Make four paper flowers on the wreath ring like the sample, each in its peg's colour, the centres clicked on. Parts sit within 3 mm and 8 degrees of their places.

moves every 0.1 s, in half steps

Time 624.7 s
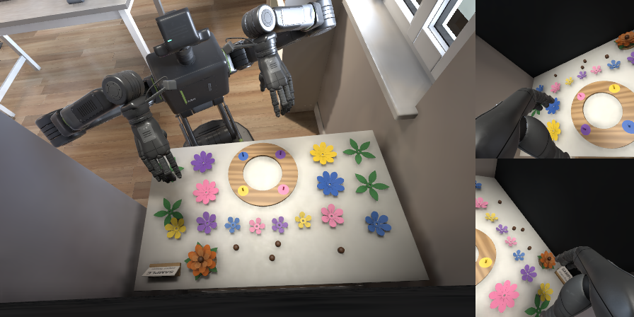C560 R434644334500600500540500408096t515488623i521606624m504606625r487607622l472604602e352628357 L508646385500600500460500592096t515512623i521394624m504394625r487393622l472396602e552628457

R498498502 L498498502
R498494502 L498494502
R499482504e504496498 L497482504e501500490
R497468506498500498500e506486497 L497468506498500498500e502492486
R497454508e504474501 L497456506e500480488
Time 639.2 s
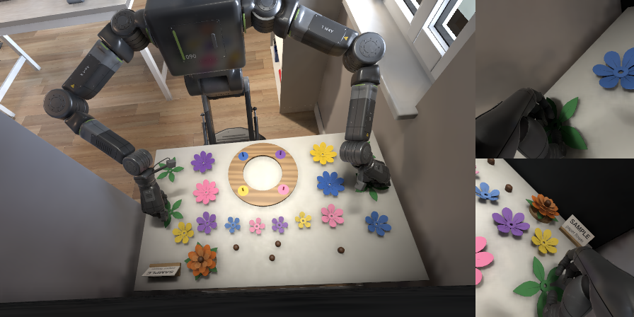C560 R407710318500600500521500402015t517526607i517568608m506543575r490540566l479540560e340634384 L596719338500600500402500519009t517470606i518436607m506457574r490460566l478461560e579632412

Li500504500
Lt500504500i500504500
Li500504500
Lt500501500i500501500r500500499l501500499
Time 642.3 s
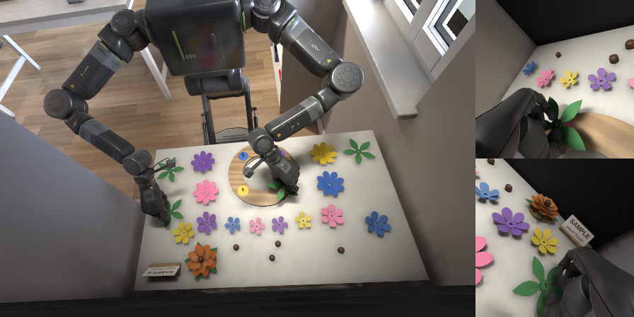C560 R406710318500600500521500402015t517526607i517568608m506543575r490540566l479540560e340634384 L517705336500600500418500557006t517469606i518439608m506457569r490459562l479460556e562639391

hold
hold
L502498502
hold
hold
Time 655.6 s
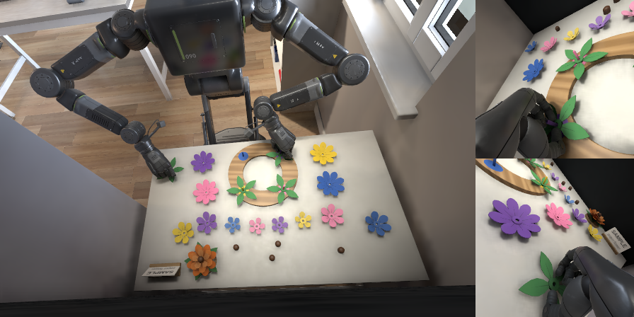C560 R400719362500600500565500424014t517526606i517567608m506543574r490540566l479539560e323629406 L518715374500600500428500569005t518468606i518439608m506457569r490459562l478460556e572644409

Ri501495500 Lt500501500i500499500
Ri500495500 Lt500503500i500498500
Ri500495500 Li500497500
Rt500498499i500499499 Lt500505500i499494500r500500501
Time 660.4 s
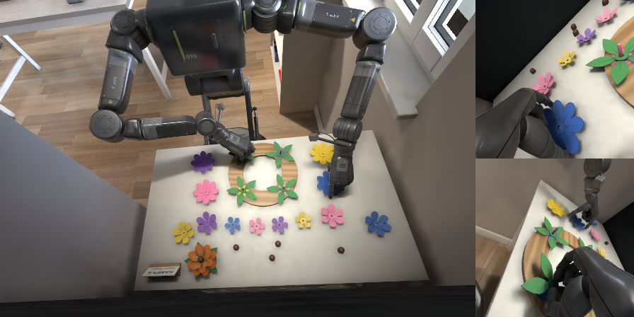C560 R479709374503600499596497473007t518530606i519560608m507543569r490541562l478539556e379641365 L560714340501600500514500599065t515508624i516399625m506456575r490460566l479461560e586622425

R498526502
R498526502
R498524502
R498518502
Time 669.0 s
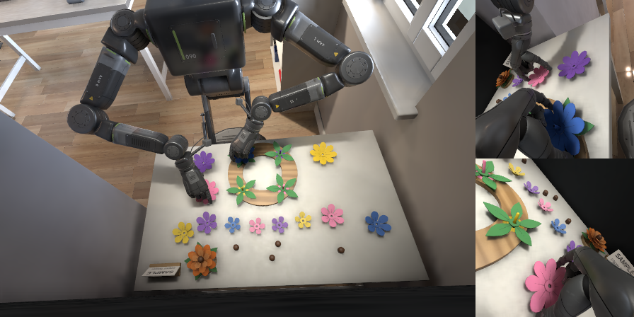C560 R442714336500600500545500411054t515499625i515593625m507543575r490540566l479539559e356643375 L478709374500600500574500567055t515502624i514409625m506456569r490459561l479460556e571638401

Rt500501500i500499500 Lt500502500i500498500
Rt500501501i500498501m500500497r500500498l500500498 Lt500502500i500498500
Rr500500497 Lt500503500i500497500
Rt500506500i500494500m500500497l500500497 Lt500504500i500493500m500500502r500500502l500501501
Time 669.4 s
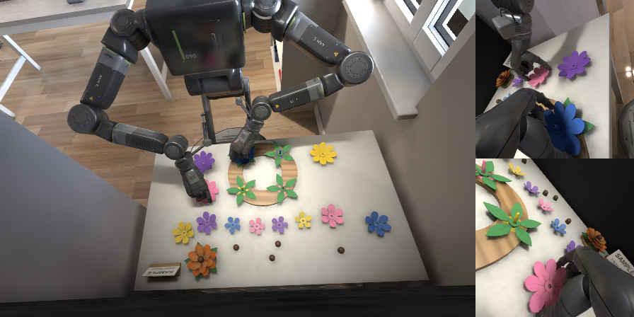C560 R442714336500600500545500411054t515499625i515593626m507543572r490540564l479539558e356643375 L478709374500600500574500567059t515505624i514406625m506456569r490459561l479460556e571638401

Rm500500497r500500497 Lt500502500i500494500m500500503l500500502
Rm500500497l500501498 Lt500499500m500500504
Rr500501498 Lr500500502l500500502
Lt500499500i500501500m500500502r500500502
Rr500501499
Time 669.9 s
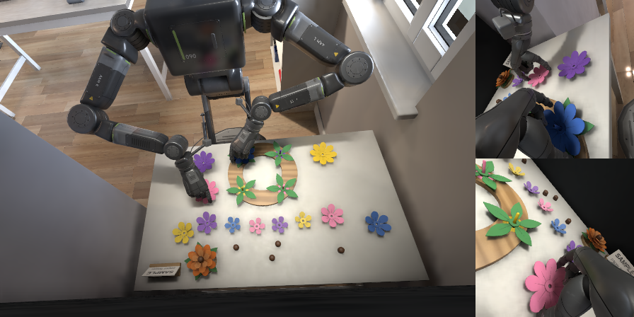C560 R442714336500600500545500411052t515500624i515592625m507543569r490541561l478540555e356643375 L478709374500600500574500567061t515505624i514401625m506456574r490459565l479460559e571638401

Lr500501501l500501501
Lr500501501
hold
R500494502 L498494500
R500472502 L500472500
R502446502498498500500 L506448501500498500500
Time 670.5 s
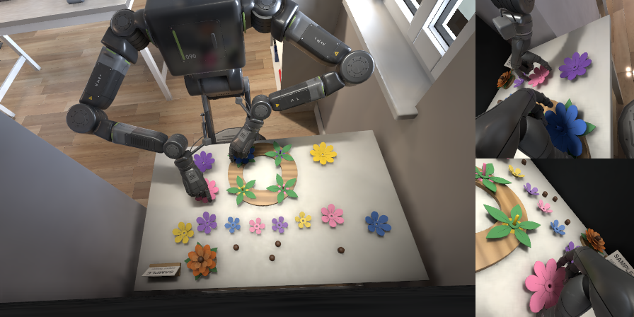C560 R442711336500600500545500411052t515500624i515592625m507543569r490541561l478540555e356643375 L478706374500600500574500567062t515505624i514401625m506456574r490460566l478461559e571637401

R518422500498494500500 L536440501500494500500
R540416501500492500500 L571448501500492500500
R573430501502490500500 L601468499500490500500
R595456502500490502500 L615486500500488500500
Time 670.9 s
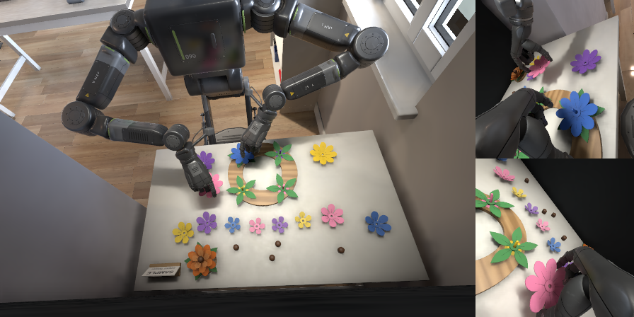C560 R451697336500600500550500413052t515500624i515592625m507543569r490541561l478540555e359636370 L492697374500600500571500571061t515505624i514401625m506456574r490460566l478461559e580627411

R609478502500488502500 L619496499502488500500
R613490502500490500500 L619498497500488500500
R611496500500490498500 L615498498500490500500
R609498500500490498500 L615500498500488500500
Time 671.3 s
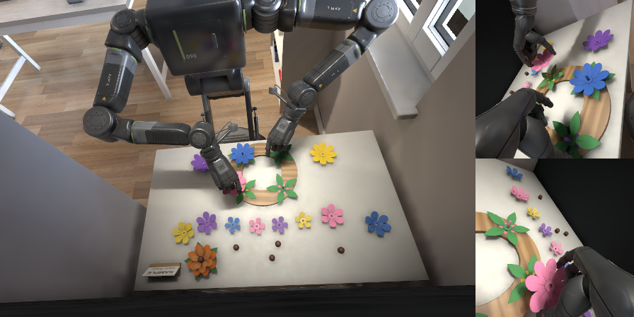C560 R473696336500600500556500417052t515500624i515592625m507543569r490541561l478540555e378637364 L515697374500600500565500576062t515505624i514401625m506456574r490460566l478461559e588618432

R611498500500490500500 L617498497500488500500
R611498502500490500500 L617500497500488498500
R611498500498490500500 L617500497500490498500
R609498500498488498500 L615504498500490500500
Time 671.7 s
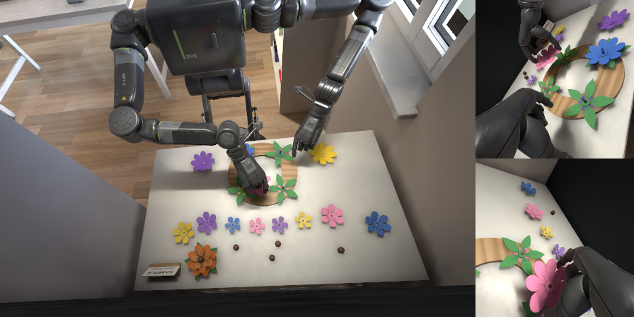C560 R495696336499600500561501421052t515500624i515592625m507543569r490541561l478540555e399637362 L538698373500600500559500581062t515505624i514401625m506456574r490460566l478461559e589612448

R609500500500490498500 L613514498500490500500e499490542
R605506501500490498500 L605526499500490500500e499498526
R585518501500492498500 L578542498500490498500
R559526501498492498500 L550548500500492498500
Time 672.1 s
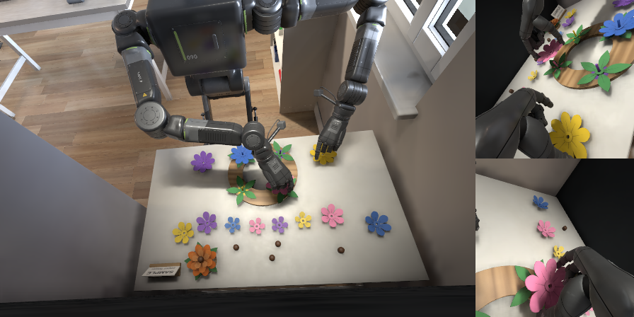C560 R514698336499600501567501425052t515500624i515592625m507543569r490541561l478540555e418637364 L557704373500600500553500585062t515505624i514401625m506456574r490460566l478461559e589611454

R528522498 L520536501
R508508499 L504514500
hold
hold
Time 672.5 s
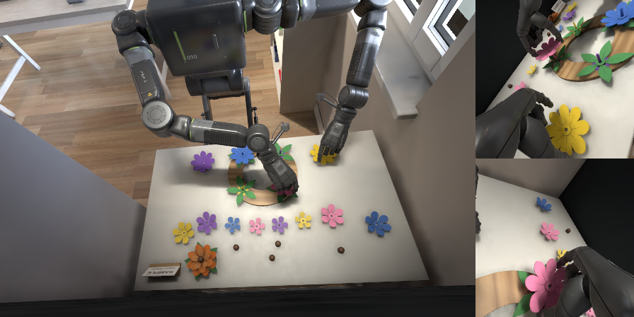C560 R516700336500600500568500426052t515500624i515592625m507543569r490541561l478540555e422639366 L559708373501600500552500585062t515505624i514401625m506456574r490460566l478461559e589612451

hold
hold
hold
L494496501
hold
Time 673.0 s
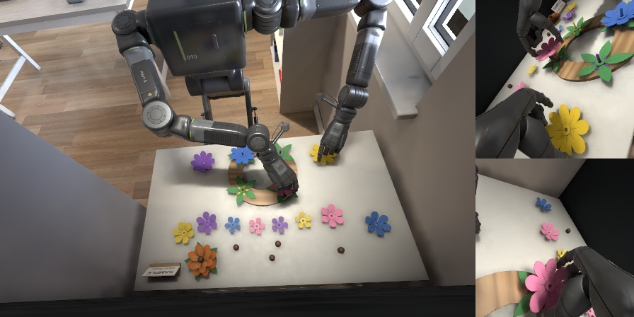C560 R517700336500600500568500426052t515500624i515592625m507543569r490541561l478540555e422639366 L559707373501600500552500585062t515505624i514401625m506456574r490460566l478461559e589612451

hold
L496498500
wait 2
R498504500
R496512500502500500500
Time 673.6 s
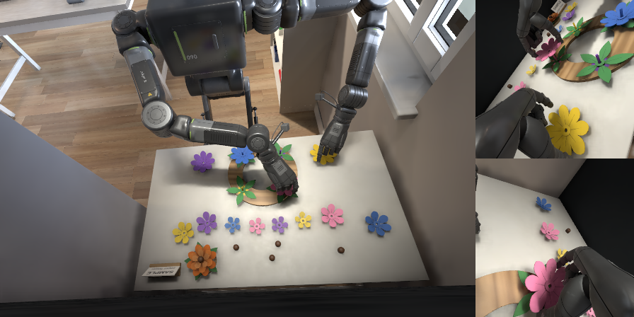C560 R516701336500600500567500426052t515500624i515592625m507543569r490541561l478540555e422639366 L558707373501600500552500585062t515505624i514401625m506456574r490460566l478461559e589612451

R496516500
R498518500
R498522500
R498528502
